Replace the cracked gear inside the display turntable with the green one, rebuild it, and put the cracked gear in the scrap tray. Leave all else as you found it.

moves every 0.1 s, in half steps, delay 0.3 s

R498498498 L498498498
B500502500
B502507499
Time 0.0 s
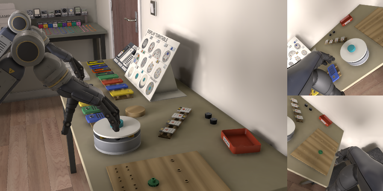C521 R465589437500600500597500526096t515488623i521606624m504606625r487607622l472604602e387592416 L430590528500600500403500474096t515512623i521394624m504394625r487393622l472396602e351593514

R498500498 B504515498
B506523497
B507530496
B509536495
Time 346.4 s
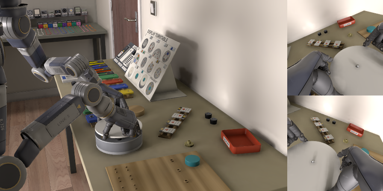C521 R480630504492594533597500525072t515487622i515603624m506544575r490540566l478540559e413614424 L472630535509594467404500474072t514513622i515395624m506456575r490459566l479460559e393601605

R503490482 L491492519t501497501
R501478486t498499501i499497501 L495478514t498502501i499497499
R501468490t497497500i499501499 L497468510t497503500i498495498
R500464494i498511498 L496464504i498495498
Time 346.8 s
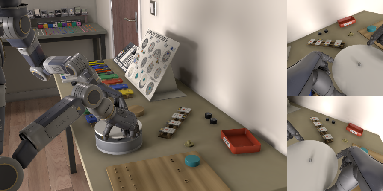C521 R481630500491594533597500526063t518491623i518593627m506544575r490540566l478540559e412613422 L470630538509594467403500475066t518509623i517400626m506456575r490459566l479460559e389600607

R500472498i498513497 L498474502
R498488498t499499500 L498488500t499501500
L498496500
Ri500502499
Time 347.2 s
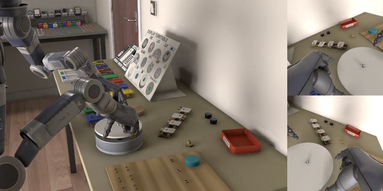C521 R481623499491594533597500526067t516488623i516598626m506544575r490540566l478540559e416612421 L470623540509594467403500475070t516512623i515397625m506456575r490459566l479460559e391598608

Ri500502499
hold
hold
hold
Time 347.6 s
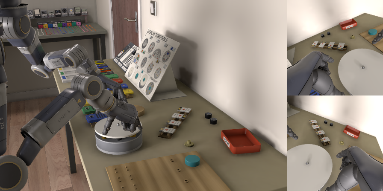C521 R481623499491594533597500526070t515488623i515603625m506544575r490540566l478540559e416612421 L470622540509594467403500475071t515512623i515397625m506456575r490459566l479460559e391598608

R498498500 L498500500
hold
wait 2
R519496492496498498500t500508501i500493500e527486488 L498480502
R543494487492494497500t500512501i500489500e551474480 L496460506
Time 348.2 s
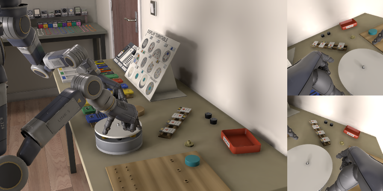C521 R481622499491594533597500526070t515488623i515601625m506544575r490540566l478540559e416612421 L470623540509594467403500475071t515512623i515397625m506456575r490459566l479460559e391598608

R569496483490490495500t500515501e569462479 L494448523
R588498477485488493500t500513500i500490499e577454480 L491444541
R598496474483488493500t500507500i500495500e579448484 L487456565
R600496474483488491500t500506500i500494500e574446492 L482476582
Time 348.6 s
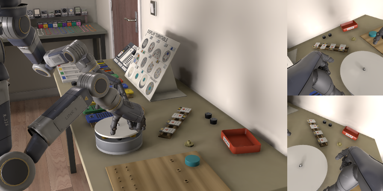C521 R490622496492596527595500530053t515499624i515591625m506544575r490540566l478540559e425606418 L470615543509594467403500474071t515512623i515397625m506456575r490459566l479460559e393596610

R600496472483488491500t500505500i500495500 L481490588
R600498472483486491500t500512500i500488500m500500497r500500498l501500499 L483496584
R600504472483486491500t500503500i500497500m500500499r500499500l500499501 L487498565e442478509
R594514472483488491500t500499500i500503500 L492498545e462482507
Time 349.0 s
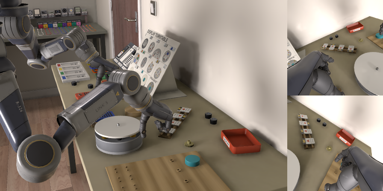C521 R513622489494599514592500539041t515508624i515584625m506544575r490540566l478540559e442595415 L467609559509594467403500475071t515512623i515397625m506456575r490459566l479460559e379590616

R573534478487492493500m500500502r500500501 L494500523
R545552484492494495500m500500501
R519556490
R502548496 L498498498
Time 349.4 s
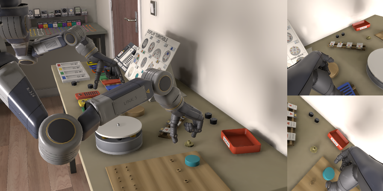C521 R533625484498600502588501547037t515511624i515583625m506544574r490540566l478539560e452586419 L465609570509594467403500475071t515512623i515397625m506456575r490459566l479460559e369586617

R496528498
hold
hold
R498500498
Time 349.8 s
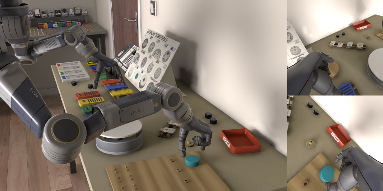C521 R536635483499600500587500549039t515510624i515584625m506544574r490540566l478539560e452589421 L465609570509594467403500475071t515512623i515397625m506456575r490459566l479460559e369586617

hold
hold
R498512500e502498500
R498526500
R498528498
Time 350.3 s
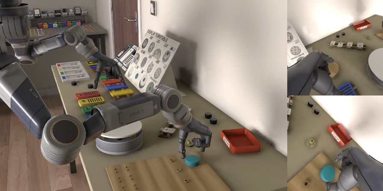C521 R536635482500600500588500548039t515510624i515584625m506544574r490540566l478539560e451589421 L465609570509594467403500475071t515512623i515397625m506456575r490459566l479460559e370586617

R496522498
R498512498
hold
hold
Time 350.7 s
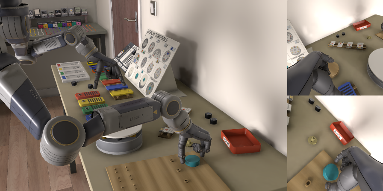C521 R535641482500600500588500548039t515510624i515584625m506544574r490540566l478539560e451591422 L465609570509594467403500475071t515512623i515397625m506456575r490459566l479460559e370586617

R498498500
hold
hold
Rt500506500i500494500
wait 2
Rt500504500i500495500
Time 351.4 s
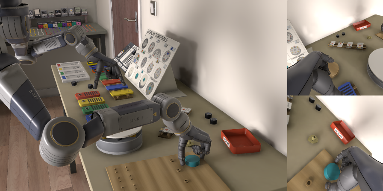C521 R535641482500600500588500548038t515511624i515583625m506544574r490540566l478539560e451591422 L465609570509594467403500475071t515512623i515397625m506456575r490459566l479460559e370586617

Rt500503500i500495500
Rt500503500
Rt500504500i500499500
Ri500496500l501500499
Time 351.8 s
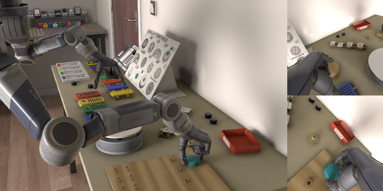C521 R535641482500600500588500548028t515517624i515576625m506544574r490540566l478539560e451591422 L465609570509594467403500475071t515512623i515397625m506456575r490459566l479460559e370586617

Rt501510498i501490498m500500497r500500497l501501497
Rt501515497i502484497
R498490498m500500497r500500497
R498472498t501516497i501484497m500500497r500500497l501500498
R498448500m500500497r500500497l500500498
R498428500m500500497l500500498
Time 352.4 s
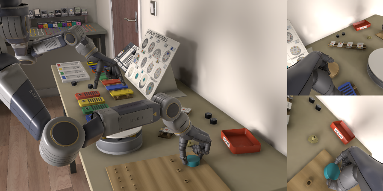C521 R535641482500600500588500548025t515519624i516574625m506544572r490540563l479540557e451591422 L465609570509594467403500475071t515512623i515397625m506456575r490459566l479460559e370586617

R494422502m500500497r500500497l500500498e517470489
R483428507e515472489
R462444521m500500497r500501497l500501498e505486492
R437462535e496502494
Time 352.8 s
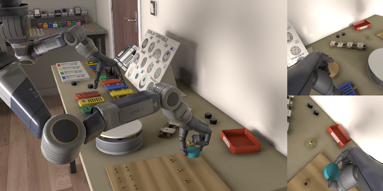C521 R535629483500600500588500548025t515519624i515574625m506544568r490540561l479540555e453586420 L465609570509594467403500475071t515512623i515397625m506456575r490459566l479460559e370586617

R419480547m500500497l500501498
R412492551m500501498r499501498
R410498553
R410500553
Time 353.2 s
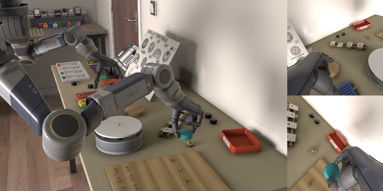C521 R525618489500600500588500548025t515519624i515574625m506544565r490541558l479541553e452586418 L465609570509594467403500475071t515512623i515397625m506456575r490459566l479460559e370586617

R408500553t500516497r500502499l500501499e495516516
R408500551e500512520
R410500551
R410500553
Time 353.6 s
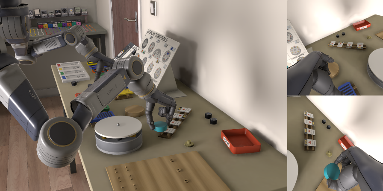C521 R506618501500600500588500548025t515519624i515574625m506545563r490542556l478541552e449591421 L465609570509594467403500475071t515512623i515397625m506456575r490459566l479460559e370586617

R414500549
R421504544
R440508533e506508530
R465512519
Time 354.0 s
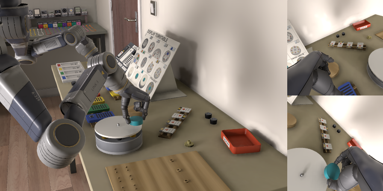C521 R486618513500600500588500548025t514519624i515574625m506545563r490543556l478542551e449595428 L465609570509594467403500475071t515512623i515397625m506456575r490459566l479460559e370586617

R485512507
hold
hold
hold
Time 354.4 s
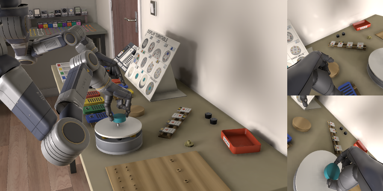C521 R476620519500600500588500548025t514519624i515574625m506545563r490543556l478542551e450597432 L465609570509594467403500475071t515512623i515397625m506456575r490459566l479460559e370586617

R498502498
R498506498
R498508498
R498508498
R498510498
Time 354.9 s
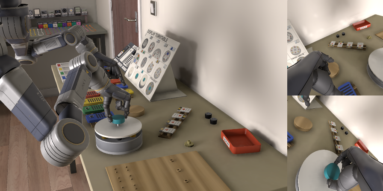C521 R476621519500600500588500548025t514519624i515574625m506545563r490543556l478542551e449597432 L465609570509594467403500475071t515512623i515397625m506456575r490459566l479460559e370586617

R498510498
R500508498
hold
R498500498
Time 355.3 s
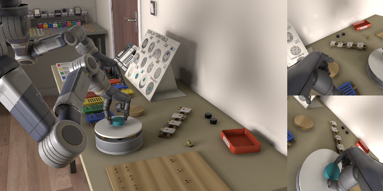C521 R475623519500600500588500548025t514519624i515574625m506545563r490543556l478542551e448598432 L465609570509594467403500475071t515512623i515397625m506456575r490459566l479460559e370586617

hold
hold
R498504498t502520496i503480495
R498508498t503533490i505468489r500500501l501500501
R498510498t504541485i506461484
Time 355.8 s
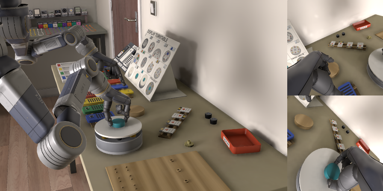C521 R475624519500600500588500548025t514519624i515574625m506545563r490543556l478542551e448599431 L465609570509594467403500475071t515512623i515397625m506456575r490459566l479460559e370586617

R498514498i506461484
R498516498t505541485i505460483
R500520498r500500499l500500499
R500524498
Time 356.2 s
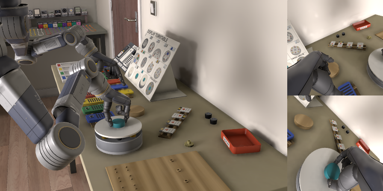C521 R475625519500600501588499548024t514520624i516573625m506545563r490543557l479542552e447599431 L465609570509594467403500475071t515512623i515397625m506456575r490459566l479460559e370586617

R500528498
hold
hold
R498526498
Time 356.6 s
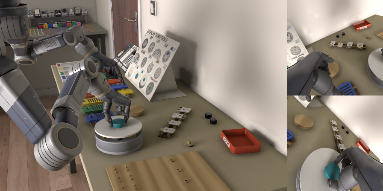C521 R476625519501600501588499548024t513520624i516573625m506545563r490543556l478542551e447599431 L465609570509594467403500475071t515512623i515397625m506456575r490459566l479460559e370586617

hold
Rt506538487i505463486m500500499
R498520498t505532490i504469490
R498514498t504528492i503473492
R500508498t504525494i503476494
R498504500t503522495i501478494
R498498498t503521496i502480496e506492500
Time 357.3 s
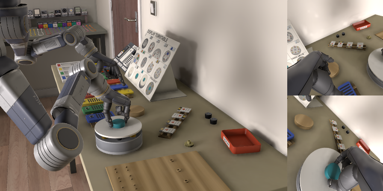C521 R476625519500600501588499548024t513519624i517573625m506545562r490543556l478542551e447599431 L465609570509594467403500474071t515512623i515397625m506456575r490459566l479460559e370587617

R498492498t503520496i502481496
Rt503519496i502482496
hold
Rt503518497i502483496
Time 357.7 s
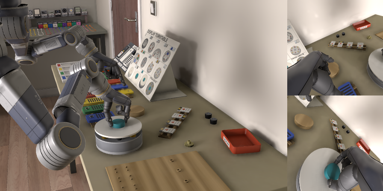C521 R476625519500600500587500548025t513519624i515573625m506545562r490543556l478542551e448598431 L465609570509594467403500475071t515512623i515397625m506456575r490459566l479460559e370586617

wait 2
R498494498t501509499i500491499
Rt500500499i499500500
R498494498t500499500i500501500
R498492498t500497500i500502500
R498492498t500497500i501503500
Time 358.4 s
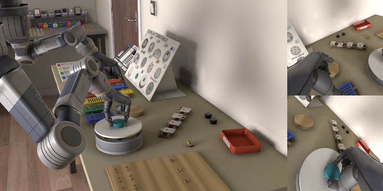C521 R476625519500600500587500548026t513518625i515574626m506545562r490543556l478542551e448598431 L465609570509594467403500475071t515512623i515397625m506456575r490459566l479460559e370586617

R498490498t500496500i500504500
R500478498m500500502r500499501l500499501
R502468496t501499500m500499506r500499502
R509472493500498500500m500498507r500498506l501498505
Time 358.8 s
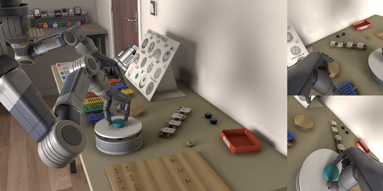C521 R475623519500600500588500548031t513515624i516577626m506545562r490543556l478542551e449598432 L465609570509594467403500475071t515512623i515397625m506456575r490459566l479460559e370586617

R525480490500492500500t502501500m500499508r500499504l500499504
R553488482500486500500m500500506r500497505l501498504
R578494474500480500500r500498503l501498503e509474465
R594496470500476500500m500500502r500499503l501499503e511468463
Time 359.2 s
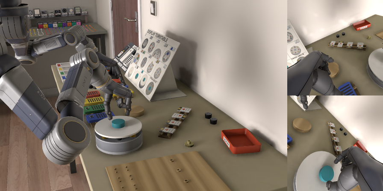C521 R478617518500600500586500551032t514513624i515579626m506543569r490541560l479540555e451595431 L465609570509594467403500475071t515512623i515397625m506456575r490459566l479460559e370586617

R600498468500474500500m500500501e512468471
R602500468502474498500m500500501r500500502e514470479
R600502468502474498500r500500502l500500501
R594512468500476498500r500501501
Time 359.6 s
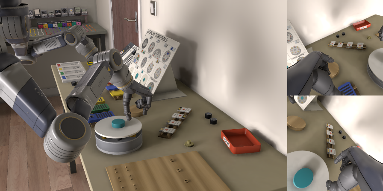C521 R498616512499600499576501565032t515514624i515579626m506543573r490539564l479538558e454589425 L465609570509594467403500475071t515512623i515397625m506456575r490459566l479460559e370586617

R584528473500478498500r500501501l500501501
R561556481500482500500
R537574487500488500500
R515568493
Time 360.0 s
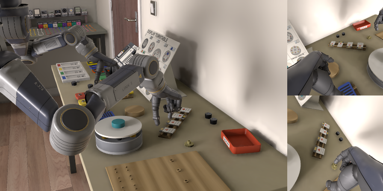C521 R519620506500600500563501577032t515514624i515579626m506543574r490540565l479539559e457584424 L465609570509594467403500475071t515512623i515397625m506456575r490459566l479460559e370586617

R502550496e490516505
R498528498e494506500
hold
hold
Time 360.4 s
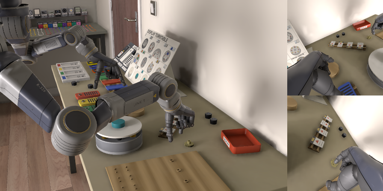C521 R524634504499600500559501581032t515514624i515579626m506543574r490540566l479539559e456587427 L465609570509594467403500475071t515512623i515397625m506456575r490459566l479460559e370586617

hold
R513498507
R527498516
R542498525
R549498530
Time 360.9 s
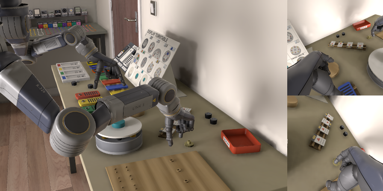C521 R524635504500600500559501581032t515514624i515579626m506543574r490540566l479539559e457587428 L465609570509594467403500475071t515512623i515397625m506456575r490459566l479460559e370586617

R542498527502500498500
R527498518
R513498507
hold
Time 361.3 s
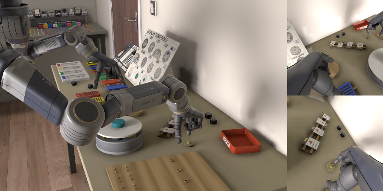C521 R534635510499600500559501581032t515514624i515579626m506543574r490540566l479539559e463583438 L465609570509594467403500474071t515512623i515397625m506456575r490459566l479460559e370586617

hold
hold
R496504504t500504500i500496500
R495512508t500512500i500488500
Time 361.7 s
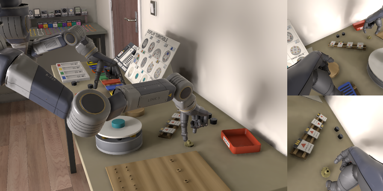C521 R537635512500600500559500581032t515514624i515579626m506543574r490540566l479539559e463582440 L465609570509594467403500475071t515512623i515397625m506456575r490459566l479460559e370586617

R494520506t500512500i500487500
R496522500t500511500i500494500
R498520498t500503500i500495500
R498516498t500503500
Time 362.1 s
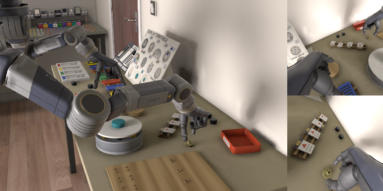C521 R537637513500600500559500581019t515523624i515570626m506543574r490540566l479539559e463583441 L465609570509594467403500475071t515512623i515397625m506456575r490459566l479460559e370586617

R498512498t500502499i500494499
R498508498t501507498i501491497m500500498r500500498l500500498
R498504498t500501500i499500500m500500501r499500500l500499500
Rm500500501l500500501
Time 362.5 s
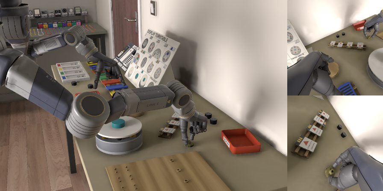C521 R537641513500600500559500581011t515528624i516565626m506543574r490540566l479539559e462584442 L465609570509594467403500475071t515512623i515397625m506456575r490459566l479460559e370586617

Rm500500501r500500501
hold
hold
Rt500504500i501494499
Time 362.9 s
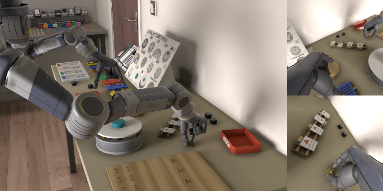C521 R537642513500600500559500581009t515529624i515565626m506543574r490540566l478539560e462585443 L465609570509594467403500475071t515512623i515397625m506456575r490459566l479460559e370586617

Rt500505500i501493500
hold
Rt500504500i501495500
Rt500499500i501494500
